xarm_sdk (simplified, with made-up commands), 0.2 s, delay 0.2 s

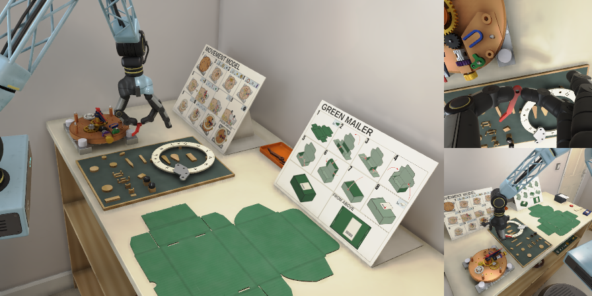R 510 454 93, 5 -3 -100, 100 -3 6, 10, tips 0 -18 159, 30 95 176, 0 15 160, -30 95 176. Base. Camera 290 -1028 804, 29 83 -47, 95 -31 5
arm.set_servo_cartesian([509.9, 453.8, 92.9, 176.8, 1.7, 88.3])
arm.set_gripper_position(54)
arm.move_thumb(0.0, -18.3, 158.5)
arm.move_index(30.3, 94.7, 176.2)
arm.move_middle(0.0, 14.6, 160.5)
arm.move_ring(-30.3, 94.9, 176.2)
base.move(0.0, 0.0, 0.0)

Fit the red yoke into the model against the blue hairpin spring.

arm.set_servo_cartesian([504.3, 529.1, 90.4, 178.5, 1.1, 56.8])
arm.set_gripper_position(0)
arm.move_thumb(0.0, -2.4, 147.6)
arm.move_index(30.3, 94.0, 175.9)
arm.move_middle(0.0, -8.4, 146.2)
arm.move_ring(-30.3, 94.6, 176.3)
base.move(0.1, 0.1, 0.0)
